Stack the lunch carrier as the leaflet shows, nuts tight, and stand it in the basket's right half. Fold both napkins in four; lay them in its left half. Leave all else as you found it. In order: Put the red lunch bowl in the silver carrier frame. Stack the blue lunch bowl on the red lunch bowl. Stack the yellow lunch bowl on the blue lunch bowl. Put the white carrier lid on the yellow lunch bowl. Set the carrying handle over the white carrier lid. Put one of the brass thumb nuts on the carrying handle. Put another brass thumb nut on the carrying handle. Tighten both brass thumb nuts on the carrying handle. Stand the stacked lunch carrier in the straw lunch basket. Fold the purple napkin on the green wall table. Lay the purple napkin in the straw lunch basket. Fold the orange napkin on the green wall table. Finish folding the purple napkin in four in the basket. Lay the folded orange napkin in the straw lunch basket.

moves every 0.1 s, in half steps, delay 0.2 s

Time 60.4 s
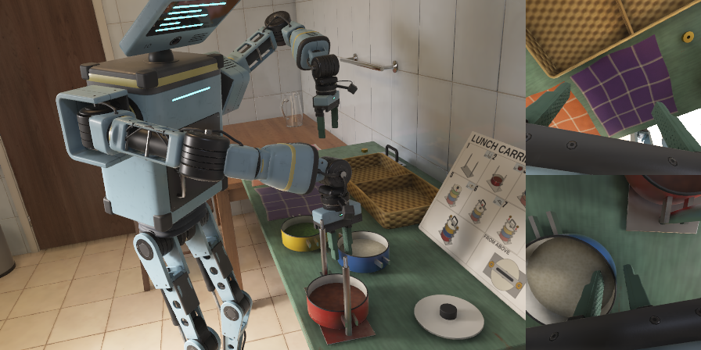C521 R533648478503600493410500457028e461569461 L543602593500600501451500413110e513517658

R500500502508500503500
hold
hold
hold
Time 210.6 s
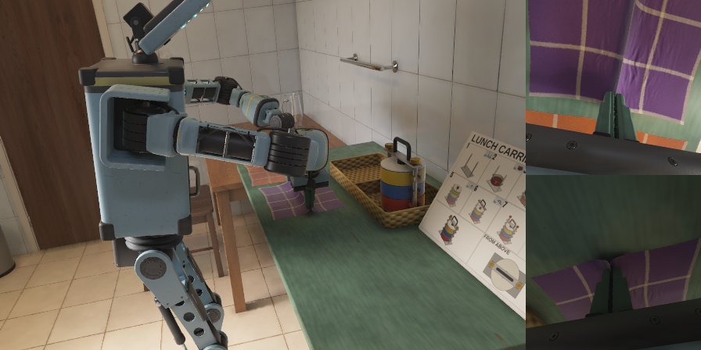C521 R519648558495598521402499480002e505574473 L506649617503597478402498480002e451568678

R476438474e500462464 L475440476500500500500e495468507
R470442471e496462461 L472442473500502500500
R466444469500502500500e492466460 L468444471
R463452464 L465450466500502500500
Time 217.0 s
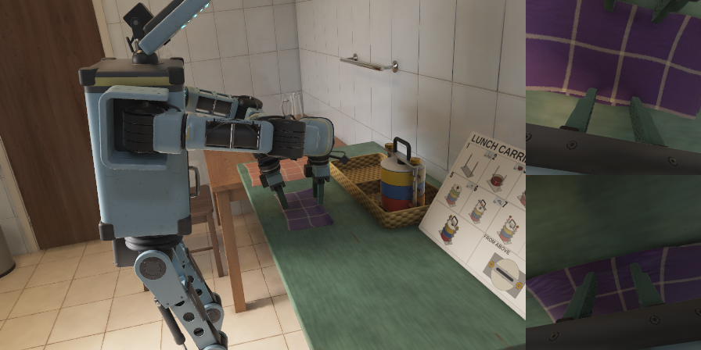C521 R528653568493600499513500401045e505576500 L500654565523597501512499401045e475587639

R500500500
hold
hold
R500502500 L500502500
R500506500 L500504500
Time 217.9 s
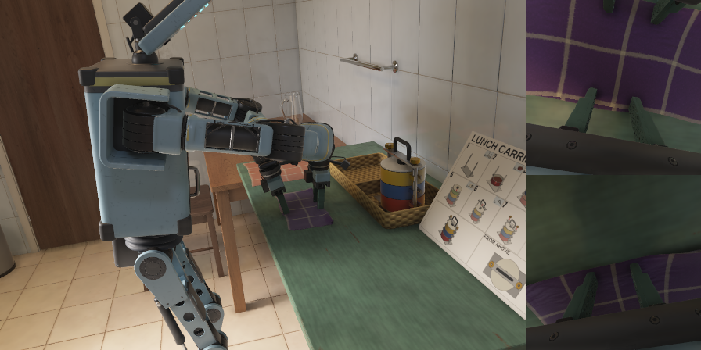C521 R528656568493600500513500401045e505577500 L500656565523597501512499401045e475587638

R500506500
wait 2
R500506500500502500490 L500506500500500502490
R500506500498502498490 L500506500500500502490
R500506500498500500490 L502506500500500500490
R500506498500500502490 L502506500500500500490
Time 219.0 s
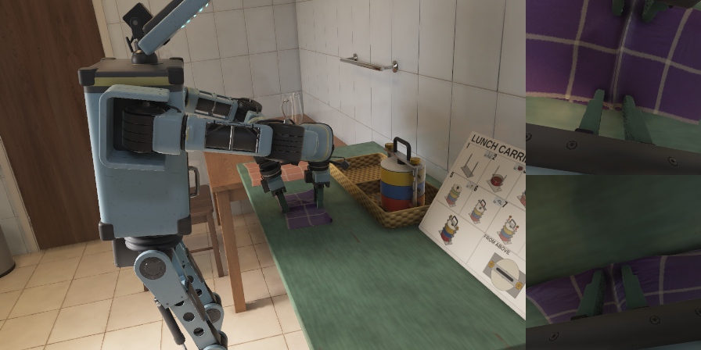C521 R528656568494600499512500401017e505577500 L500656565522598502512499401025e475587638

R500506500500500500493 L500506502500500500492
L500506502500500502495
R500504500 L500504502
R500502500500500502500 L500502502500500500500
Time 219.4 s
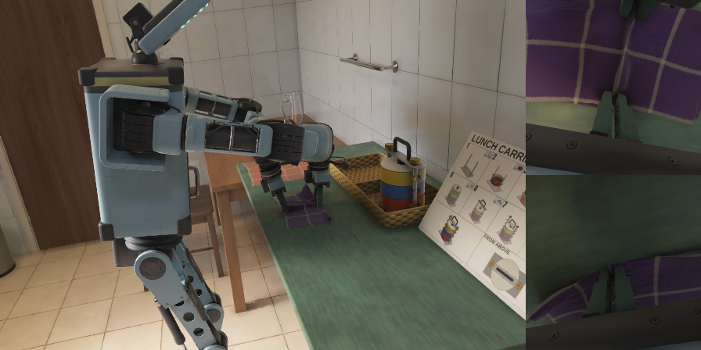C521 R528656568494600499512500401007e505577500 L500656565522597502512499401002e475587638

R500498500 L498498502
R500496500500500500500 L498496500
R502496500500500498500 L500496500500500502500
hold
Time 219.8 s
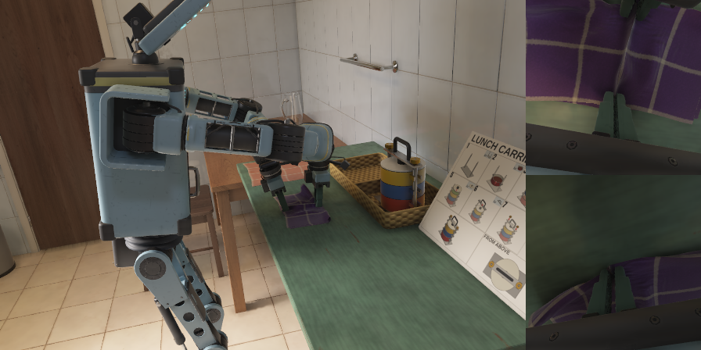C521 R528656568493600499512500401007e505577500 L500655565522598502512499401002e475587638

hold
L498502500
hold
hold
L498502500
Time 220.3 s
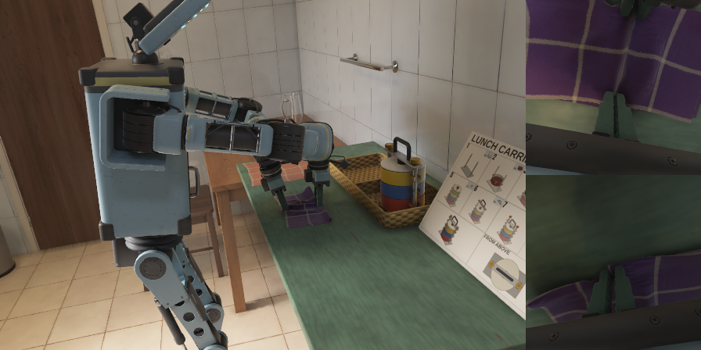C521 R528655568494600499512500401007e505577500 L500655565521598501512499401002e475587638

L498504498
hold
L498502500
hold
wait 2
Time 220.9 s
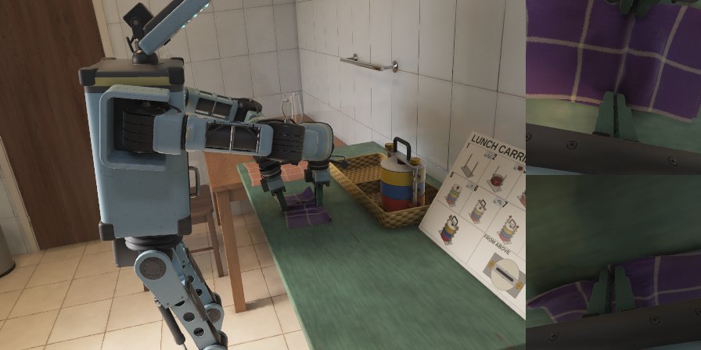C521 R528655568494600499512500401007e505577500 L500655565521598501512499401002e475587638

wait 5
R500484500 L498486500
R500470500 L498472500500498500500
R502462498498500500500 L498464500500498498500
R500462500 L498464500
R500464502500498502500 L498466500
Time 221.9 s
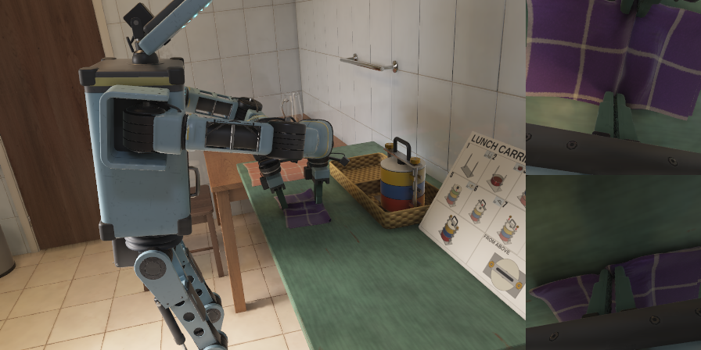C521 R528651568494600499512500401007e506574499 L500651565522598502512499401002e475585639

R502470500 L498472500500498500500e506480503
R502484500 L498486500
R502494500
hold
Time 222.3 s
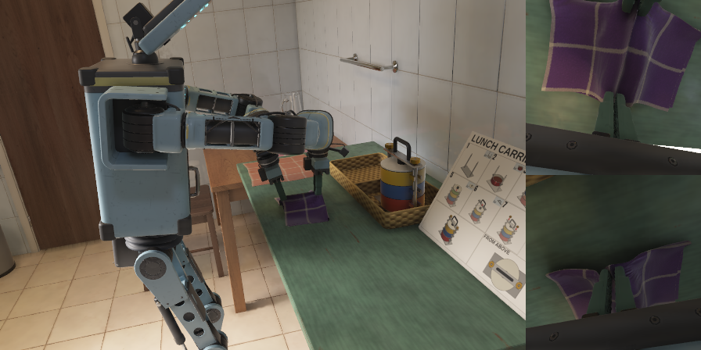C521 R528644568493600498513499401007e506571498 L500644565523597502513499401002e476582639

hold
hold
R500476500 L498478500
R500452502e505468497 L498452500500502500500
R502428502500502500500e507454495 L500430500
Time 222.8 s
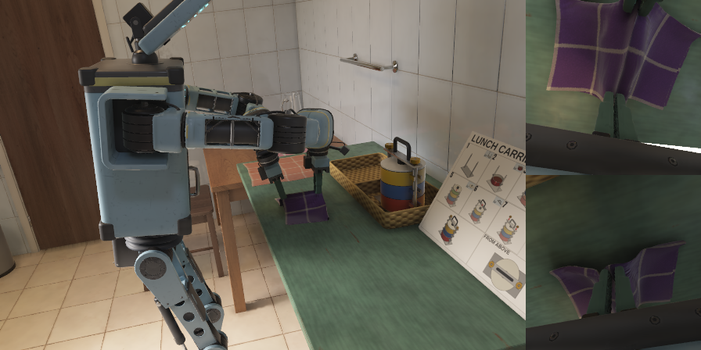C521 R528644568493600498513499401007e507570498 L500644565523597502513499401002e477581639

R502420500 L500422500500502502500
R507424497500506500500 L505426505502506502500
R515434494502512498500 L515434510504514501500
R521454493504524499500 L522454517504524501500
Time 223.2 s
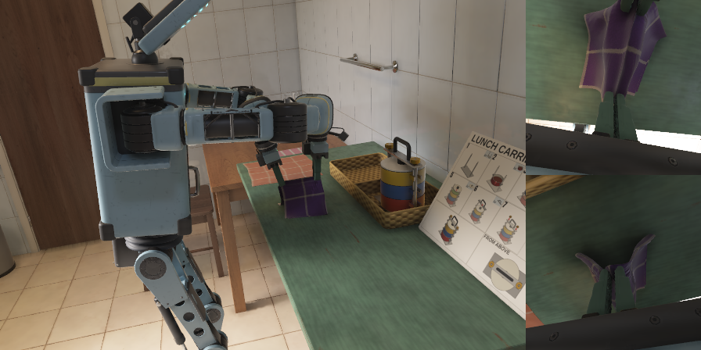C521 R528628568493600498512499401007e508561496 L500629565523597501511499401002e479573640

R526474492506532499500 L527474520506532501500
R530484492506536499500 L533484523508536501500
R532486491506536499500 L535486524506536499500e495474519
R532486491506538499500 L536488526506536499500
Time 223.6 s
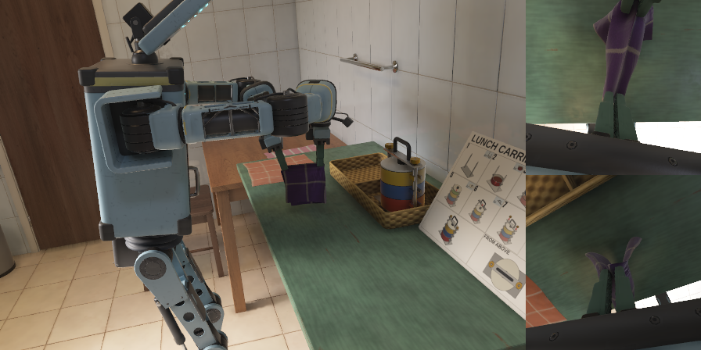C521 R533619567494600503492503400007e508558493 L505620569523597501491503400002e478567644

R530486490506538499500e500490486 L538488526507536497500
R528488492507536497500e500488486 L541486524507536497500
R528488492507536497500 L543486525507536497500
R526488492505536497500 L543488525507536497500
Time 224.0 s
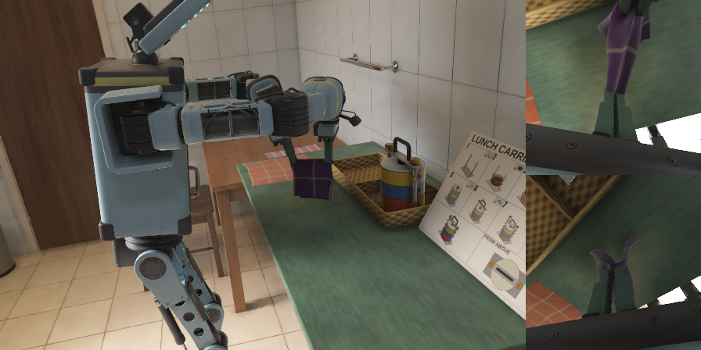C521 R540616565497600509464507407007e508556490 L513617574524597499465508407002e477562648

R526488492505536497500 L543488525507536497500
R523486493505536495500 L545486523507538497500
R523488493505536495500 L545486521505538495500
R521488495505536495500 L546486519505536495500
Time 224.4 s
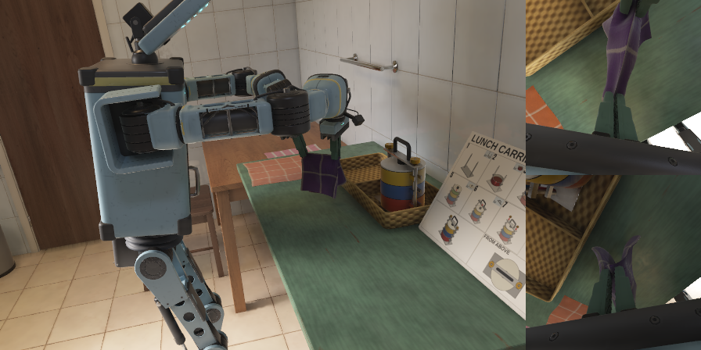C521 R546613563502599514440513421007e508556487 L523614580525597496440512421002e475560651

R521488497505536495500 L547486521505536495500
R521488497503536494500 L548486519505536495500
R518488499503536494500 L550488520505536495500
R518488499503536494500e500484502 L550488518505538495500
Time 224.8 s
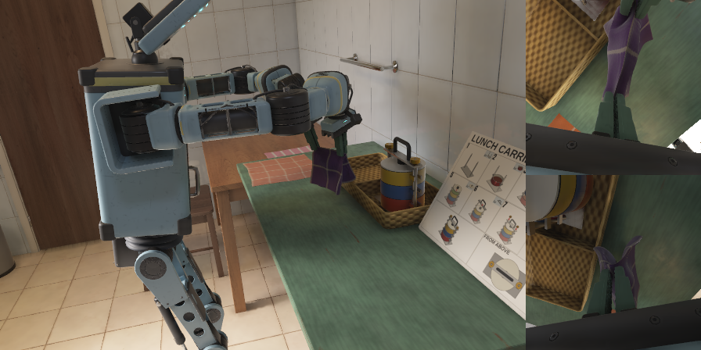C521 R550611562510598516422518441007e508554485 L533611585527596492421517441002e475558652

R518488499501536494500 L550486516503538492500
R516486500501536492500 L549484514503536492500
R514490500501534494500 L545488513503532494500e505492491
R512492500503526496500 L535492509503524494500
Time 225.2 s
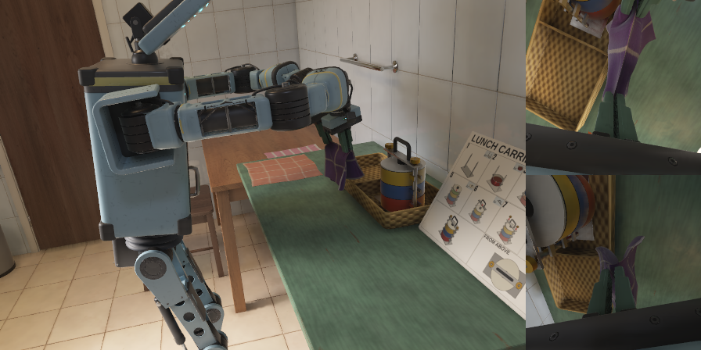C521 R554608562519597514409523465006e508551486 L544609588529595486409522465002e476558651

R508494499501516496500 L523494508503516496500
R504496499500508498500 L512496504500508498500
hold
hold
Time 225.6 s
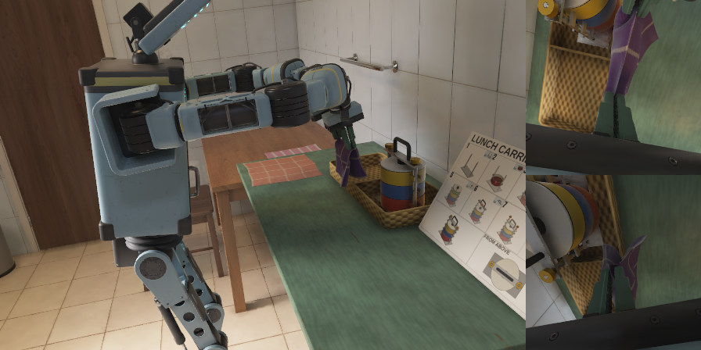C521 R557606563524596512405526481006e508550487 L551607590529594482405525481002e477557649

R500500500498500500490
hold
hold
R500500498
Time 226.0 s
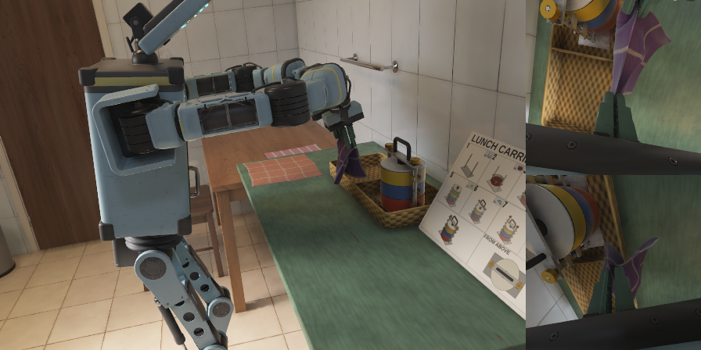C521 R557606563524596511405526481002e508550488 L551607590529594482405526481002e477557649

B502502500
B508507500
R502502500500500500500 B517514500
B525520499
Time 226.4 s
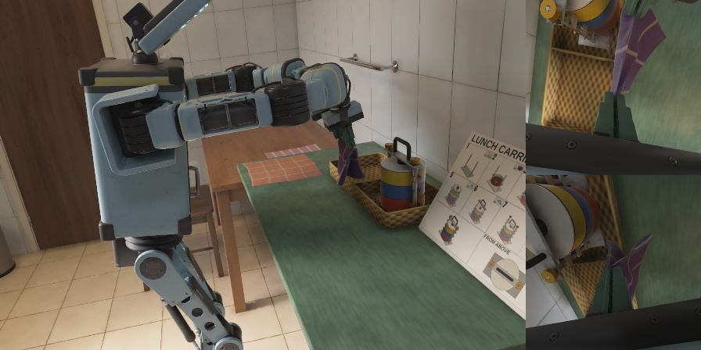C521 R557606563524596511405526482002e509550489 L551607590529594482405526481002e478557651

B532526499
B537531500
B539533500
B539532499
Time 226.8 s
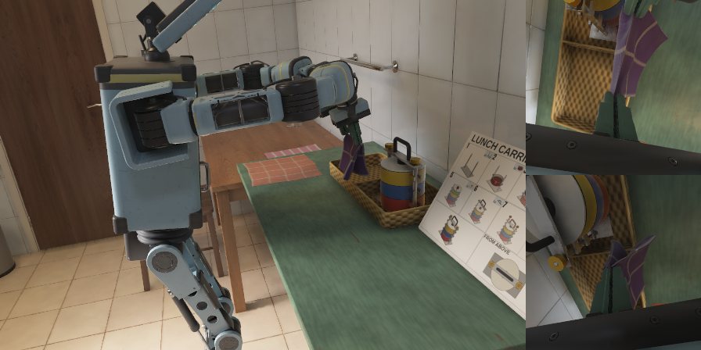C521 R567606575524596511405526482002e520551502 L562607602529594482405526481002e489557664

B537531499
B533527499
B527523500
L496498499 B520517500
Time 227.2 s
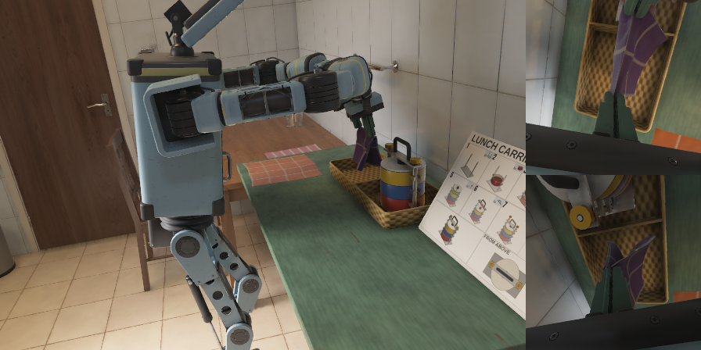C521 R581606592524596511405526482002e534551518 L576607619529594482405526482002e503557680

B512509500
hold
hold
hold
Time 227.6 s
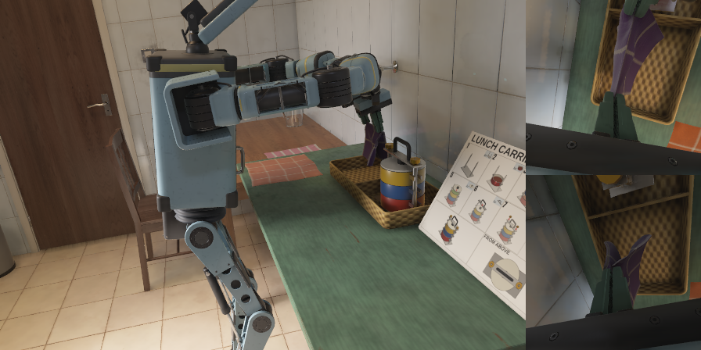C521 R588607600524596511405526482002e539551524 L583607627529594482405526482002e508557686

hold
hold
hold
hold
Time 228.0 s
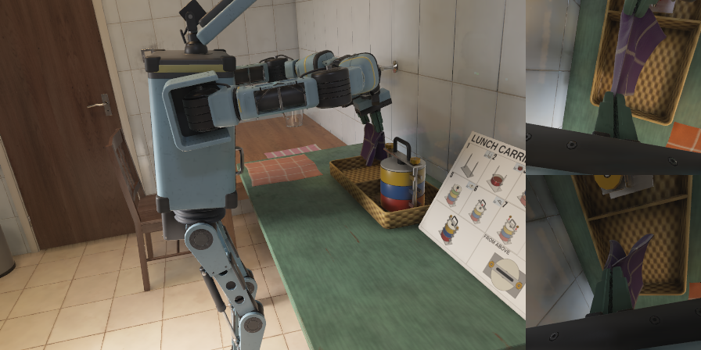C521 R587606598524596511405526482002e539551523 L582607626529594482405526482002e508557685

hold
hold
hold
R500500500 L500500500500500500500
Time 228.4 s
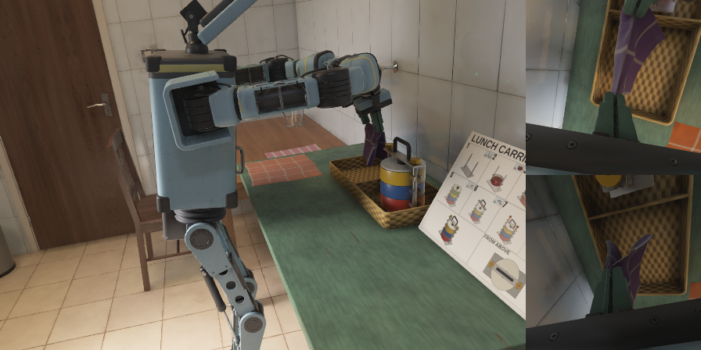C521 R587606598524596511405526482002e539551523 L582607626529594482405526482002e508557685

R502500500 L502500500
R514500502500500500500 L514500504
R529500507 L529500509
R545500511 L547498513
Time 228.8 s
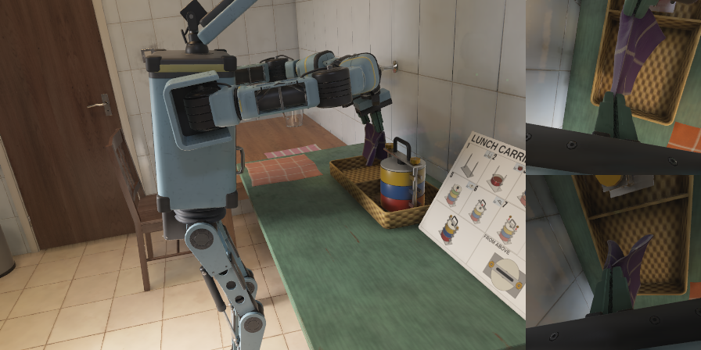C521 R588606599524596511405526482002e539551524 L582607626529594482405526482002e508557685

R557500513500500500500 L558498519502500500500
R553500512 L552498516
R539500508 L541498512
R522500503 L523498510
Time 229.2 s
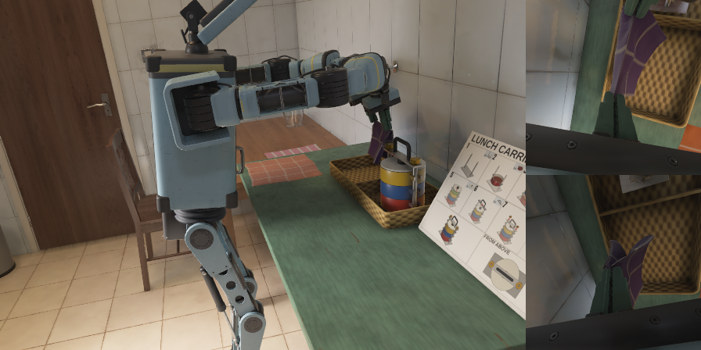C521 R598606601524597511405525482002e538553535 L593607629528594482405525482002e512558677

R508500499
R502500498500500500500
hold
hold
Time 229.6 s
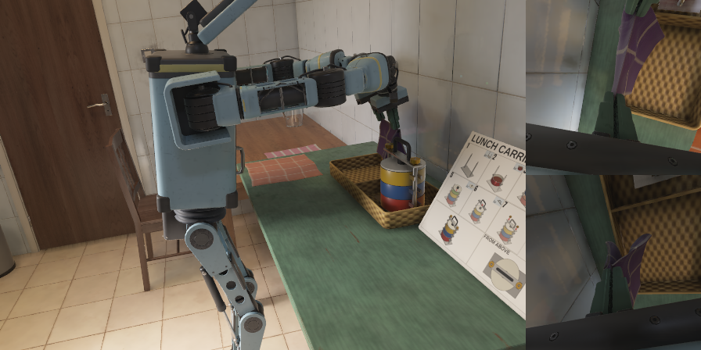C521 R602606602524596512405526482002e538553538 L597607630529594482405525482002e512557674

hold
hold
hold
hold
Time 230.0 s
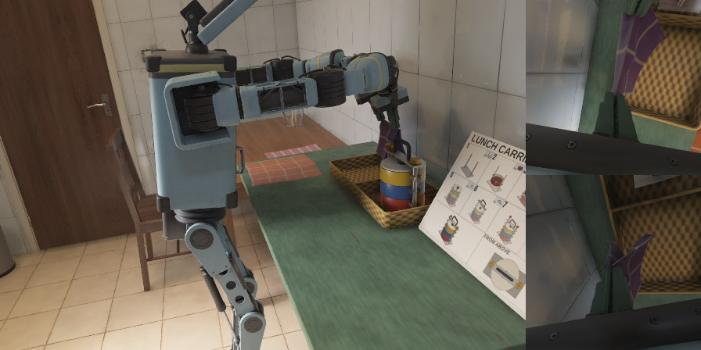C521 R602607602524596512405526482002e538553538 L597607630529594482405525482002e512558674

hold
hold
hold
hold
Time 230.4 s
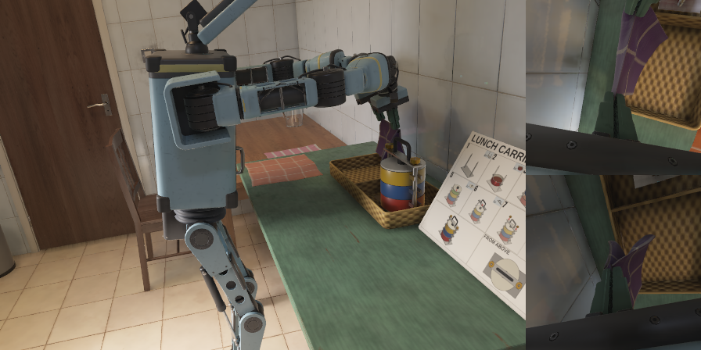C521 R602607602524596512405526482002e538553538 L597607630529594482405526482002e512558674

hold
hold
hold
hold
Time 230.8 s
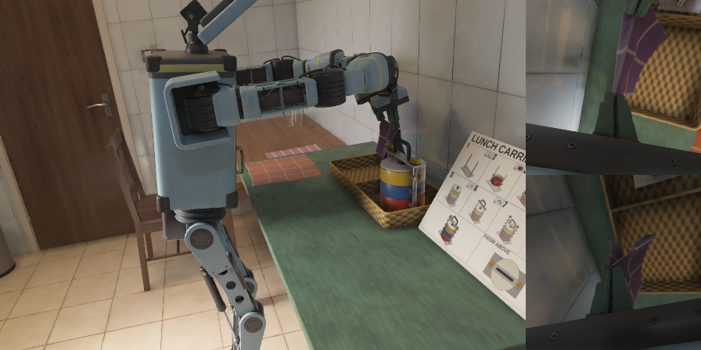C521 R602607602524596512405526482002e538553538 L597607630529594482405526482002e512558674

hold
hold
hold
hold
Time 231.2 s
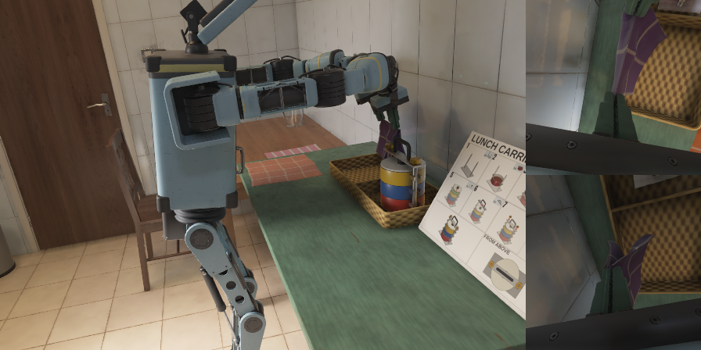C521 R602607602524596512405526482002e538553538 L597607630529594482405526482002e512558674

hold
hold
hold
R500522498 L502522502
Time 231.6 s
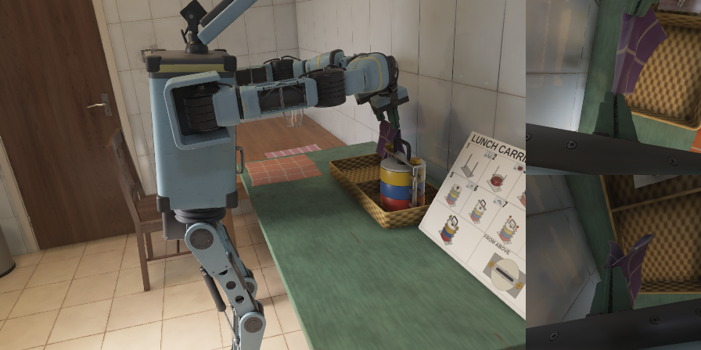C521 R602607602524596512405526482002e538553538 L597607630529594482405526482002e512558674

R500544498 L502544502
R502562498 L501562504502498500500
R499564496 L499562504e497524504
R483560493e503522482 L482560499e492522515
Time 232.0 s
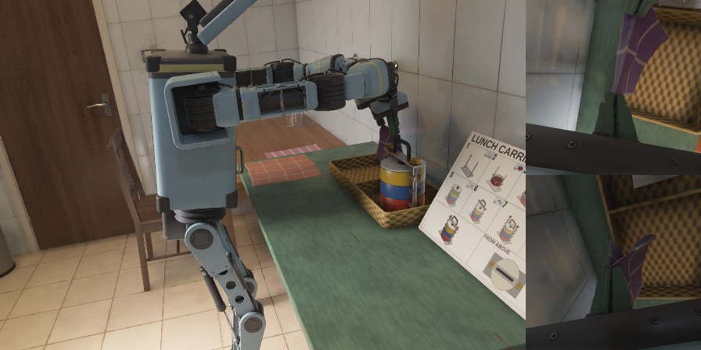C521 R602615602524596512405525482002e538558538 L597615630529594482405525482002e512562674

R467550489 L464550496
R451536486498500502500 L450538496
R441534487 L440536493500498502500
R441536487 L442536493501500504500
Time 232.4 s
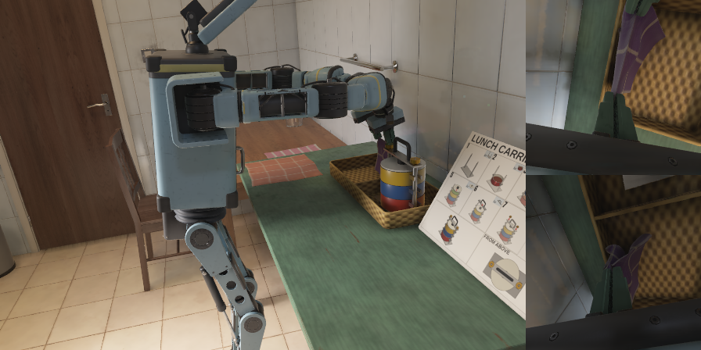C521 R595625601523597512405525481002e538562532 L590626629529594483405526481002e510566679

R446538486500500502500 L444540493501500504500
R448542486499500504500 L446544494
R450546486e500514476 L448546494500500502500
R453550487497500504500 L452550495499500504500
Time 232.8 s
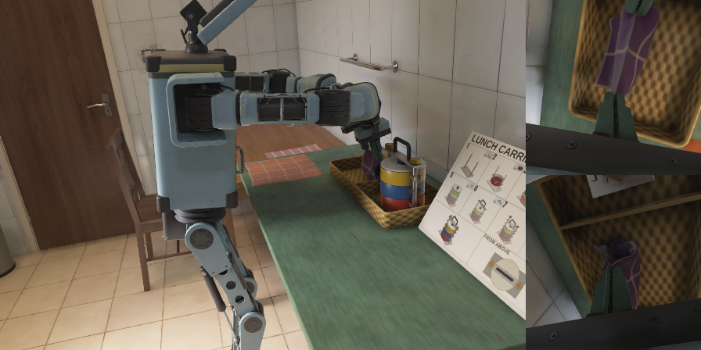C521 R583633599522597512405524481002e538565523 L578634626527595483405524481002e506571686

R455552489 L456552497e488518514
R457554489 L458556498
R461554488498502502500 L460554496500500502500
R467550489 L464550496
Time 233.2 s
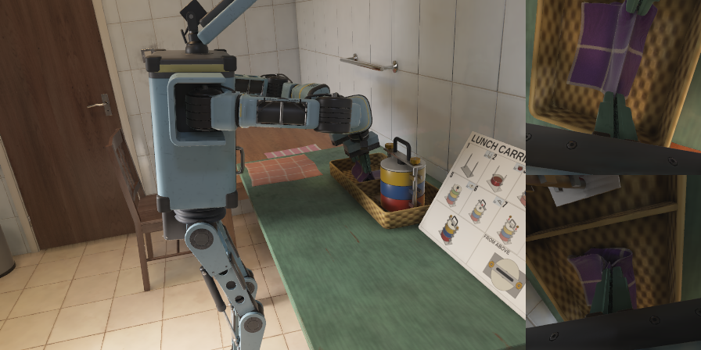C521 R573644597520597512404522481002e538569520 L568645625526595482404523481002e503576689

R475540492 L474540500502498502500
R485524494 L486524502
L493510503
R499506496
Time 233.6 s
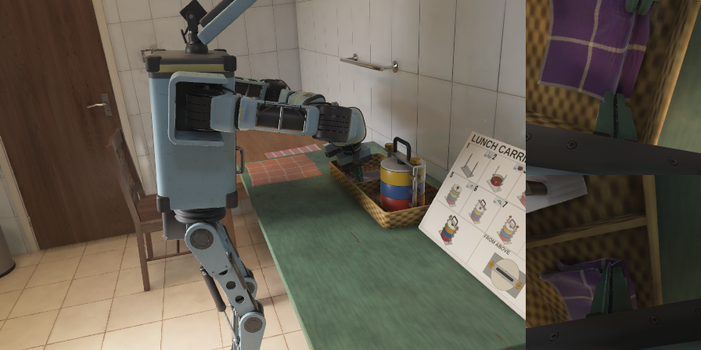C521 R568652596520597511404522481002e537574519 L563653623525595482404522481002e501580690

R499506496
hold
R502500500500500500500 L500500500500500500500
hold
hold
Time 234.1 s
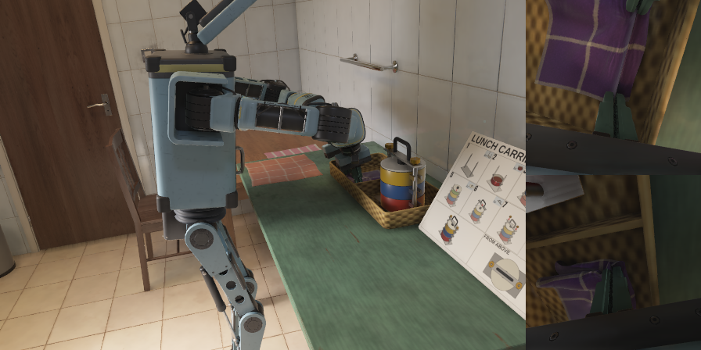C521 R568652596520597511404522481002e537574519 L562653623525595482404522481002e501580690

hold
R500500500 L500500500500500500500
hold
hold
hold
R500500500 L500500500
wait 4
R500500500500500500520 L500500500500500500519
hold
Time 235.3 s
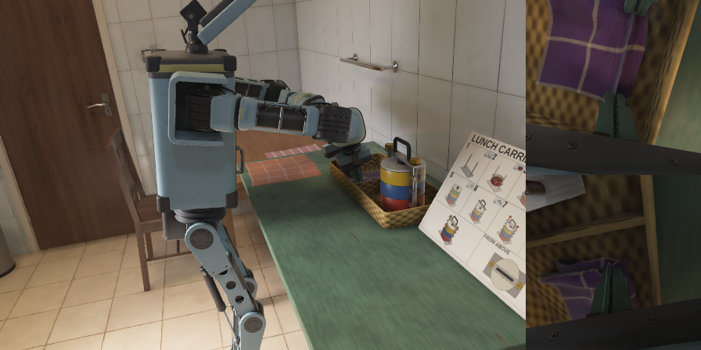C521 R568652596520597511404522481002e537574519 L562653623525595482404522481002e501580690

hold
R500500500
R498492498 L500490500
R497476495498500502500 L499472504502500502500
